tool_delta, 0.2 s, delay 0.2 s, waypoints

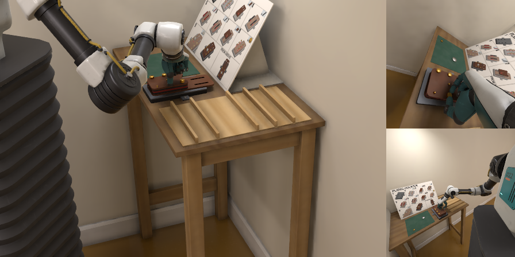R -98 813 1698, 0 100 0, 2 0 100, 3, tips 18 33 106, 18 58 108, 7 44 66, -10 41 60, -21 40 54. Base. Camera 851, -2 50 87, 100 4 0

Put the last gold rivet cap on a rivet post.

R501501496500500499505t500497500i499506500m500500505r500499504l500500502 B500501500
